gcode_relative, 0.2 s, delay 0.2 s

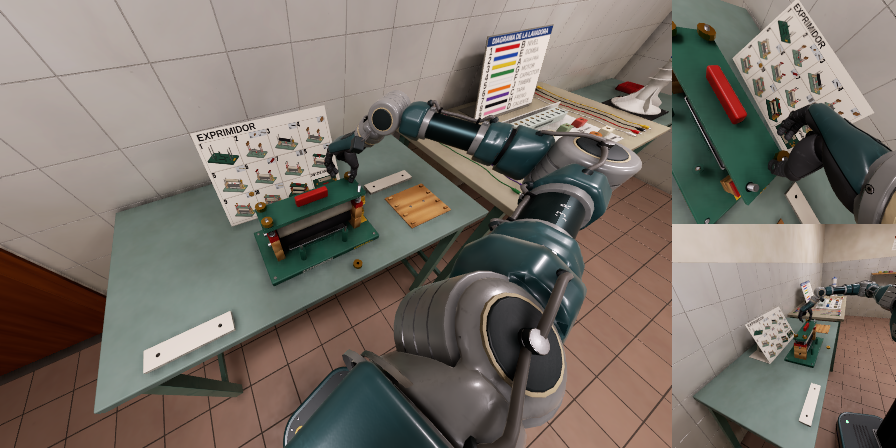R 469 -416 192, 0 0 -100, 97 26 0, 41, tips 16 15 125, 24 70 125, 6 70 125, -10 40 66, -22 39 59. Base. Head -43 52. Camera 105 -57 609, 46 -42 -78, -68 -73 0

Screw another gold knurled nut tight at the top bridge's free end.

G91 G1 X6.6 Y-8.7 Z-0.7 A0.0 B0.0 C0.0 S27.2
M100 (thumb) -1.3 3.3 -0.9
M100 (base) 0.1 0.3 0.1
